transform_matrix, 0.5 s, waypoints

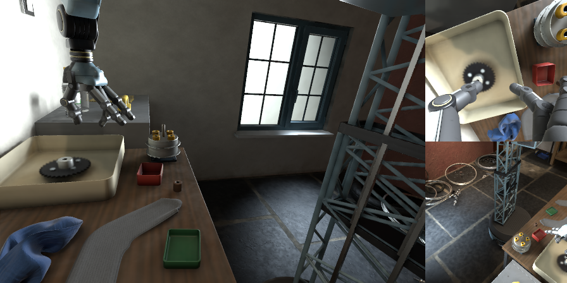R 607 -587 184, -1 1 -100, -84 54 1, 57, tips 0 -41 176, 30 125 157, 0 39 178, -30 123 159. Base. Camera 589 202 400, -46 -82 -35, -88 46 8
matrix: -0.543 -0.840 -0.009 0.607 -0.840 0.543 0.006 -0.587 -0.001 0.011 -1.000 0.184; gripper: 0.057; thumb: 0.000 -0.041 0.176; index: 0.030 0.125 0.157; middle: 0.000 0.039 0.178; ring: -0.030 0.123 0.159
base: 0.000 0.000 0.000

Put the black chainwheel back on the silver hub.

matrix: -0.456 -0.890 -0.002 0.688 -0.890 0.456 0.005 -0.584 -0.004 0.004 -1.000 0.133; thumb: 0.000 -0.042 0.176; index: 0.030 0.124 0.158; ring: -0.030 0.125 0.156
